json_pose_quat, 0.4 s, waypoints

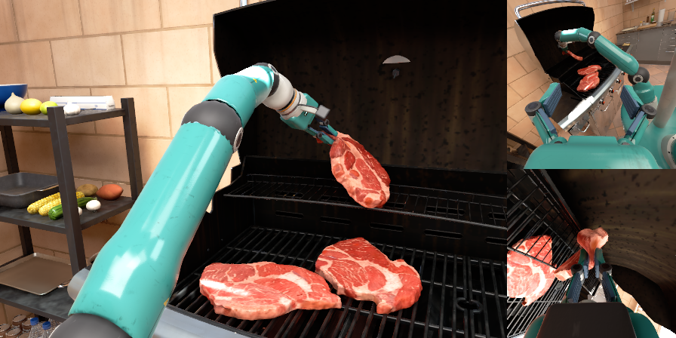R 497 -737 1189, 17 -78 -60, 13 -59 80, 9. L 316 81 1277, -12 -99 -7, -94 14 -30, 96. Camera -380 -243 1359, 92 -31 -24, -33 -94 -4
{"right": {"position": [0.497, -0.737, 1.189], "rotation": [0.445, 0.889, 0.097, 0.048], "gripper": 0.009}, "left": {"position": [0.316, 0.081, 1.277], "rotation": [0.436, 0.396, -0.615, 0.524], "gripper": 0.096}}

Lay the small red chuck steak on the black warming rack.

{"right": {"position": [0.528, -0.710, 1.128], "rotation": [0.404, 0.908, 0.103, 0.047], "gripper": 0.006}}
